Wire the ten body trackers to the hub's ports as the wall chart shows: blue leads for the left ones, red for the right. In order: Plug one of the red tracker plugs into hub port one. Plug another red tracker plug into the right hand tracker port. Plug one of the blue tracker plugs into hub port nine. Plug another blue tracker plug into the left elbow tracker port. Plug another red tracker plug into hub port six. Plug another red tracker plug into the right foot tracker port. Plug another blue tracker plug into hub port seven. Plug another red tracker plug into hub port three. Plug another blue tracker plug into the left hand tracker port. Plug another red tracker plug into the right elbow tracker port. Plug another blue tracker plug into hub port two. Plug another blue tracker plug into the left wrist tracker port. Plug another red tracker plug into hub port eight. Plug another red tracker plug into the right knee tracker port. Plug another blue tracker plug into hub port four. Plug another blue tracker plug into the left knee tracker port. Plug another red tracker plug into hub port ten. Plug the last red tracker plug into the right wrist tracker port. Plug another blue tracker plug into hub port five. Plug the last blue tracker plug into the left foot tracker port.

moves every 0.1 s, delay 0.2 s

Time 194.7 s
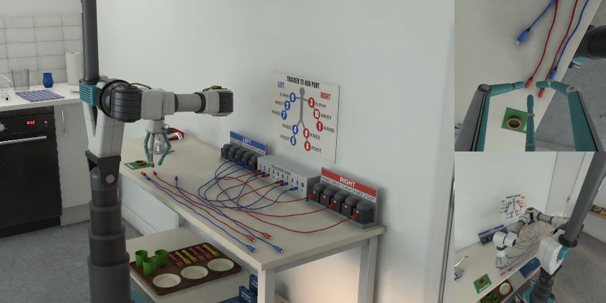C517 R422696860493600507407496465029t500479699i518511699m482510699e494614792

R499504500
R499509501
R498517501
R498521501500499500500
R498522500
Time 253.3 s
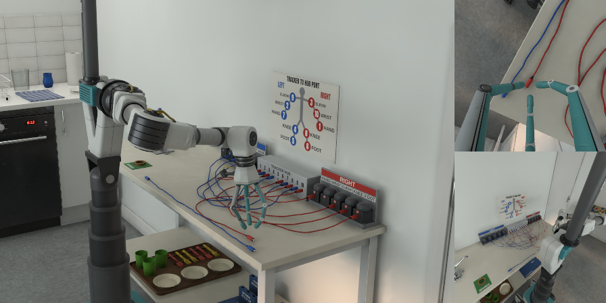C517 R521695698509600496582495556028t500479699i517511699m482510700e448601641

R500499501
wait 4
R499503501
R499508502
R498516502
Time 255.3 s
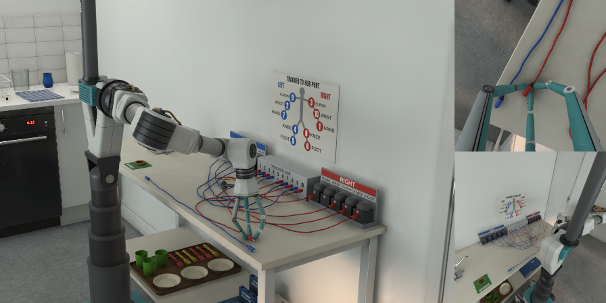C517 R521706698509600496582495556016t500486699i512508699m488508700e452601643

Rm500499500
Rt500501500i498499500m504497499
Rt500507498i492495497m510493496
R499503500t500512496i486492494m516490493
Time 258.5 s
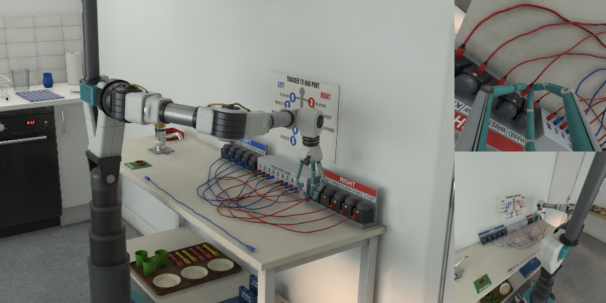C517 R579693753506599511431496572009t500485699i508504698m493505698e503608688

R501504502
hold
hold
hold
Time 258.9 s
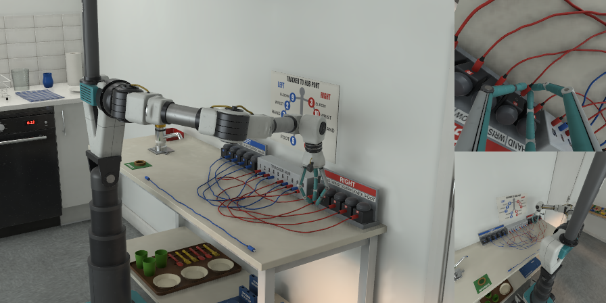C517 R581697754506599511431496572009t500485698i508504698m492505698e504609690

hold
hold
R498498500
R497498500
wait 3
R501498502500501500500t500514495i494490497m502492498
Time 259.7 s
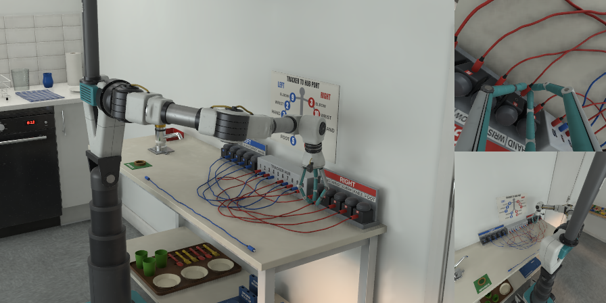C517 R581697754507599511431496572009t500485698i508504698m492505698e504609690

R504499504500502500500t501521492i486484492m512486493
R505499505t501525489i481481488m517483490
R504499505i481480488
R503498504t501525489m515484491
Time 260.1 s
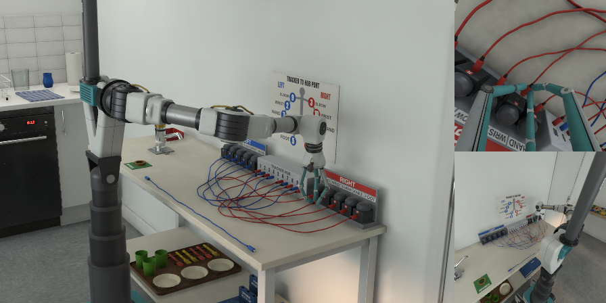C517 R582697755507599511432496573007t500485698i506504697m494504697e505609691

R502498503500500499500i483481489
R502498503501499497500
R502498503503497495500t501526489i483480489m514484492
R502498503504496494500
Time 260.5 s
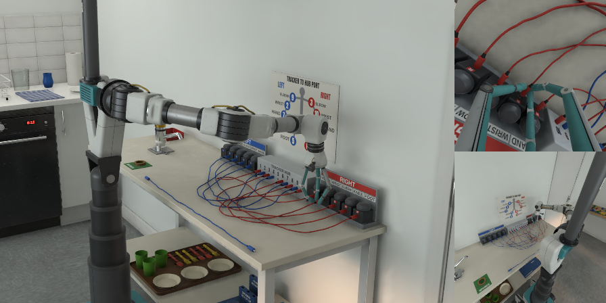C517 R583697756507599512432497573007t500486697i506504697m494504697e505609692

R503497504504496493500t501528488i481479487m515483491
R504497506504495494500t501531486i476476485m518480489
R505497507504495494500t501534484i472474481m521478486
R506496509505496494500i470473480m522477486
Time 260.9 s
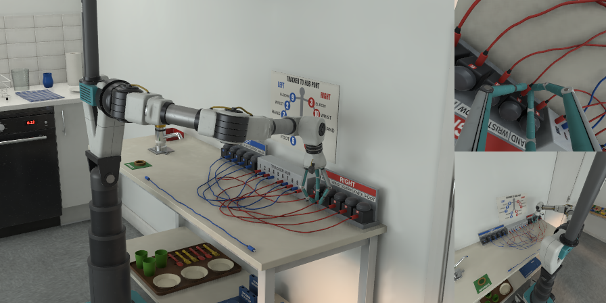C517 R584698756513598515429498570006t500486697i507504697m495504697e503610689

R506496509504496495500t501532486
Rt501532486i471472480m521478486
R505495509502498497500
Rt500531487i464480479m532480479
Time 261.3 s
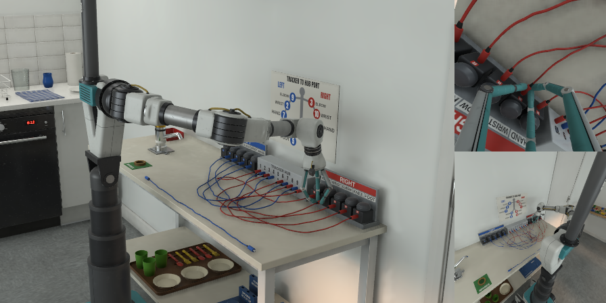C517 R585698757516597519426499568006t500486697i508504697m497504697e502610687

hold
hold
hold
R502496507i466477479m529479480
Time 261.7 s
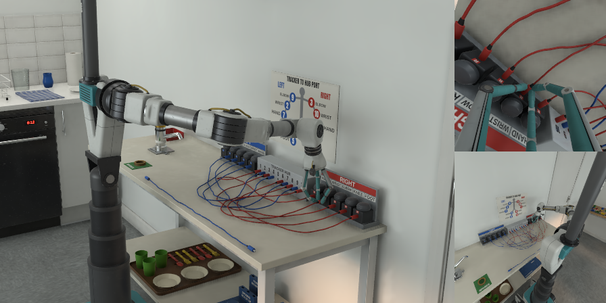C517 R586697757517597519426499567005t500487697i507505697m498505696e502610687

hold
R499496505
R496496503t500520493i477484488m520486489
R494496502t500505499i494496498m505497498
R493496501t500499500i501501500m500501500
Ri502501500m499501500
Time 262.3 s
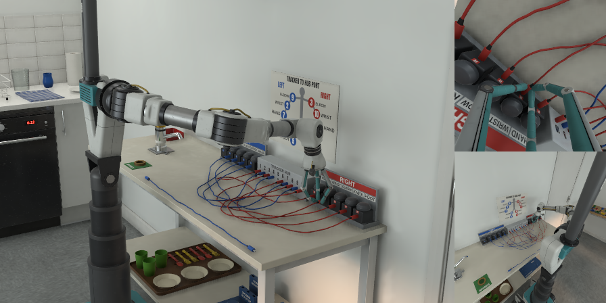C517 R586697757517596520426499567006t500486697i507505697m498504696e502610686

R494497500t500501499i502501500
R494495499m500501500
R494490498
R492480496
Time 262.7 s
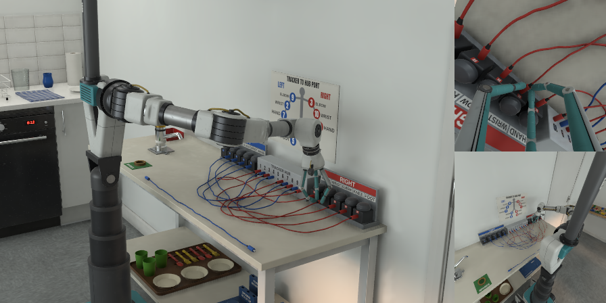C517 R584697758518596521426499567011t500482698i509506698m496505697e501610684

R488471493500502500500t500499499i502502500m497502500e492490487
R482465486500506500500t500496501i506504501m490504501e488487480
R475466478500513501500t500496502i507504501m488504502
R467475467499522502500i506502501m490503502
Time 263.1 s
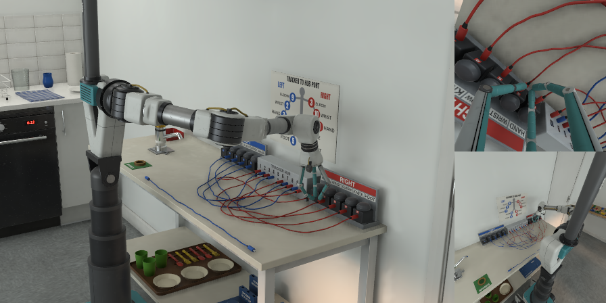C517 R582691756518596520426499568012t500483697i510507698m495507697e498607680

R462484459499530503500t500499501i504501501
R458492454499536504500m497501501
R457496451499539505500
R457498450499541505500
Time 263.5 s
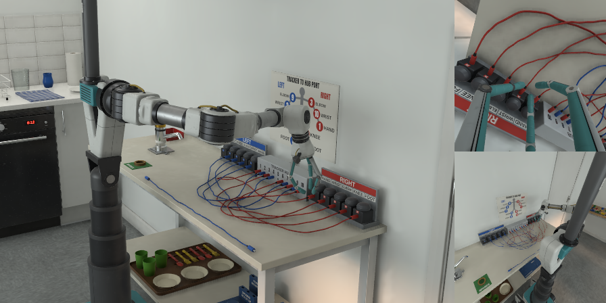C517 R572683745521597515445499584027t500480699i517510699m484510699e489605668

R457498450500541505500
R457498449500541504500
R457498449500541505500
R457498449501541505500
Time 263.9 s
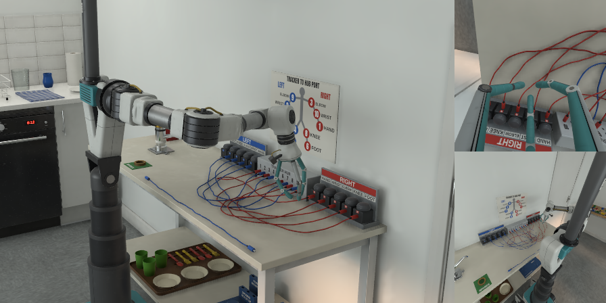C517 R559683728520598505487497599028t500480699i517510699m482511699e478604657

R458498449502541504500
R458499448502541504500e455496474
R457499448502540504500e453498476
R457499449503540504500e451499478
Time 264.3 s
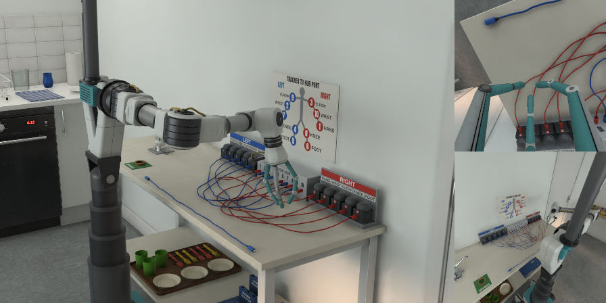C517 R546683710516599498533496594028t500480699i517510699m482511699e464602648

R458500449503539503500
R460505452503535502500
R464513457502529502500
R470523464501520501500
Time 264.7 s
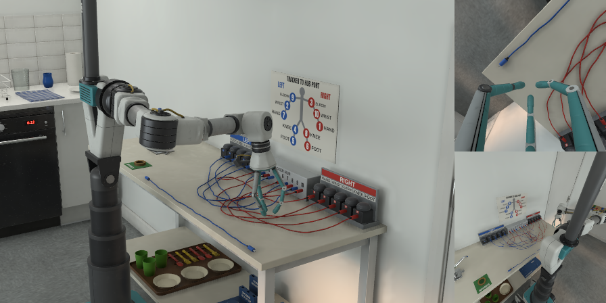C517 R532683693511599496570495571028t500480699i517510699m482511699e448601641

R476529471501511501500e474498494
R483528480e482500496
R489522487500502500500
R494513494
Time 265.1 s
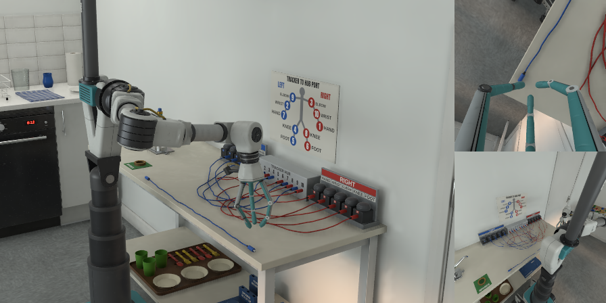C517 R523691681509599495584495554028t500480699i517510699m482511699e438600639

hold
hold
hold
hold
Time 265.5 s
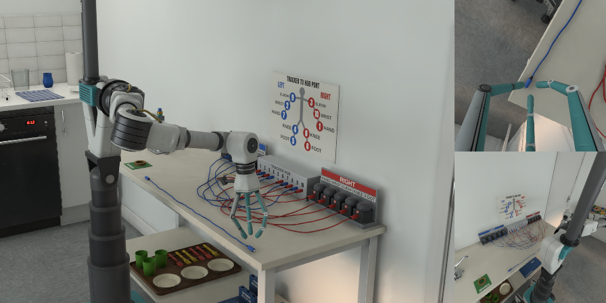C517 R521695679509599495585495553028t500480699i517510699m482511699e436600638

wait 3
R500499501
hold
hold
R499499501
hold
hold
R499502501
R499507501
R499513501
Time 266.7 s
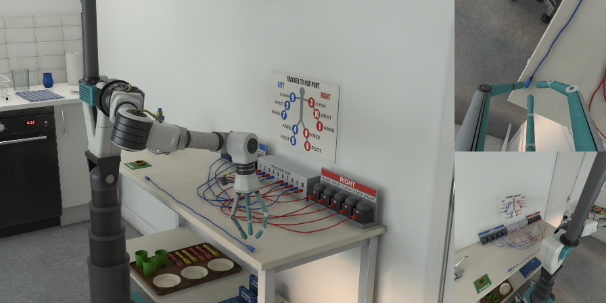C517 R521696679509599495585495553028t500480699i517510699m482511699e437600639

R499519500
R499521501
R499519501
R499515501
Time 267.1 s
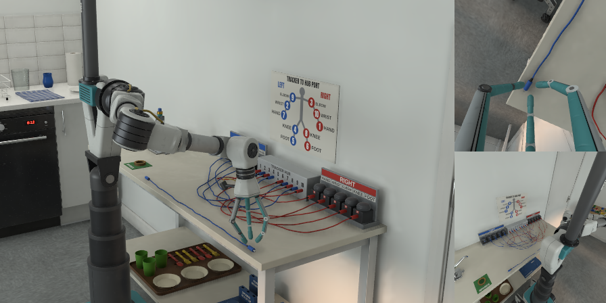C517 R521701679509599495585495553028t500480699i517510699m482511699e439599639

R499510501m500499500
R499507500t500504500i496498500m504497500
R499506500
R499505501t500504500i497498500m504498500
